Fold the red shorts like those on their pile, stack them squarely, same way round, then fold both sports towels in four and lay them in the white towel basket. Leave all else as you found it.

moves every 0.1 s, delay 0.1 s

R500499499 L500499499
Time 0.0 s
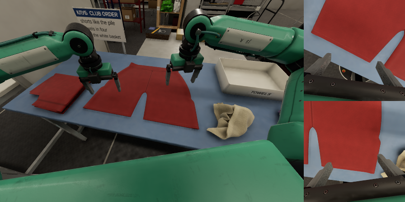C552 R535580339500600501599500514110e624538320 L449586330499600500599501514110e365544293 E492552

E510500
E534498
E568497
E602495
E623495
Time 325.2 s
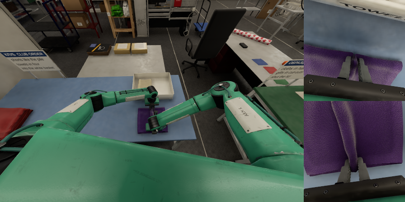C555 R506693316499599515600500505017e581586318 L503693362501600493600500505018e421612326 E510555

L500502499
R500502499
R500502499500500500493 L500503499500500500493
hold
L500502498
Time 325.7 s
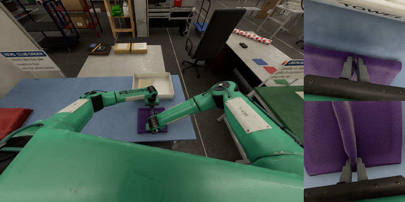C555 R506693316499599515600500505012e581586318 L503693362501600493600500505012e421612326 E510555

R501503500
R501503500500500500494 L500503499500500500494
R501502499
hold
L500502499
R500503500
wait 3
R501497499 L500498498
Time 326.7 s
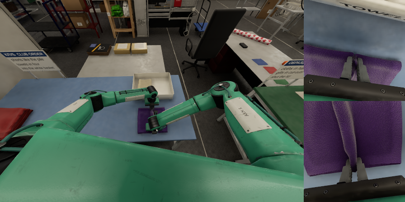C555 R506693316499599515600500505012e581586318 L503693362501600493600499505012e421612326 E510555

R501492499 L500493498
R500488500 L500488499501500501500
R500485499 L500485499
R500482498 L500482499
R500480499501500500500 L500479499
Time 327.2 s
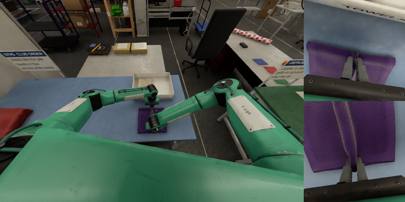C555 R506688316499599515600500505011e582583318 L503688361500600494600500505010e420610326 E510555

R500477499 L501476499501500500500
R501475499 L501474499
R501472500 L500472500501500501500
R501470500500499499500 L500470500501499501500e497487507
R502468500 L501467500502499500500e496485508
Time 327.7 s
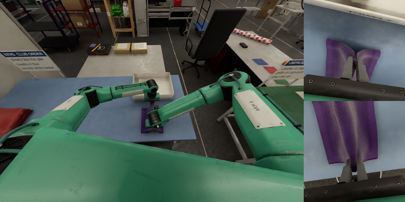C555 R506675316499599516600500505011e585575319 L502675361500600495600500505010e417606328 E510555

R501467500501499500500 L501466500
R502466500 L502466500502499500500
R502466500 L501467500
R502467500500499500500 L502467501
R503470501 L502468501501499501500
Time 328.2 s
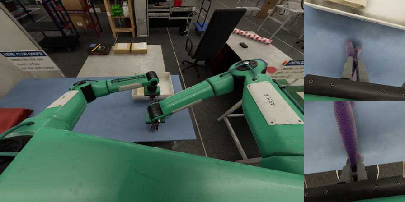C555 R506658317499599517600500507011e588563321 L503658362500600498600500507010e414599331 E510555

R503472501 L502470501502499501500
R502474500500499500500 L501474500
R502476500 L501476501501500500500
R503479501 L501479501501499500500e501489505
R502482500 L502482500501499500500
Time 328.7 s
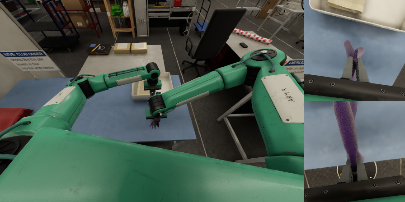C555 R507644318498599517600500508011e591553320 L503644363500600500600500508010e414594334 E510555

R502485500 L501484500
R502486500501499499500 L501486500
R501488500 L501488500501500500500
R501493499 L501492499
hold
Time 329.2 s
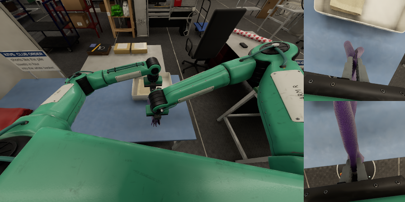C555 R508637318499598518600500509011e593548319 L504638363500600501600500508010e414590335 E510555

R501499499 L500499499
hold
hold
hold
hold
